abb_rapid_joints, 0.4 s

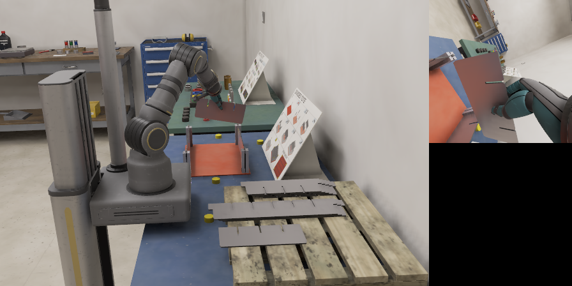R joints -39 35 34 89 -64 9 23, 303 558 990, 34 26 -90, -1 96 27, 0, tips 12 34 105, 19 45 105, 6 45 106. Torso joints 532. Base. Camera 220 -1253 1444, 3 95 -32, 100 -4 -3
MoveAbsJ [-39.1,35.0,34.2,89.0,-63.8,9.1,22.8], vmax, fine, tool0;
g_MoveTo 0.0;
Set_thumb [12.3,34.5,104.9];
Set_index [19.4,45.4,105.2];
Set_middle [5.8,44.7,106.0];
Set_torso [531.9];
Set_base [0.0,0.0,0.0];

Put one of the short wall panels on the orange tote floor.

MoveAbsJ [-63.3,61.4,33.8,45.1,-65.2,38.0,0.5], vmax, fine, tool0;
Set_thumb [12.1,49.4,99.0];
Set_index [18.0,39.3,102.2];
Set_middle [4.3,37.1,102.5];
Set_base [0.1,0.0,0.0];
